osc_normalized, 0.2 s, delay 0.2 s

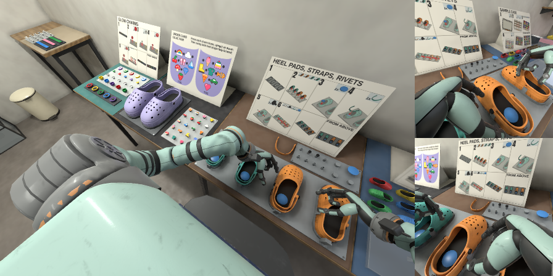R 350 -175 101, -27 67 -69, 96 14 -24, 29, tips 12 11 105, 13 68 106, 6 37 62. L 341 -19 98, -36 -67 -65, -93 28 22, 44, tips 12 -1 105, 13 -79 106, 6 -37 62. Base. Camera 92 42 594, 43 35 -83, 57 -82 -5

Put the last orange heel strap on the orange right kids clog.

[0.237, -0.131, -0.007, -0.158, -0.111, 0.049, 0.25, 0.000, 0.000, 0.000, 0.000, 0.000, 0.000, 0.000, 0.000, 0.000, 0.119, -0.009, 0.010, 0.046, -0.129, -0.186, -0.32, 0.000, 0.000, 0.000, 0.000, 0.000, 0.000, 0.000, 0.000, 0.000, 0.000, 0.000, 0.000]
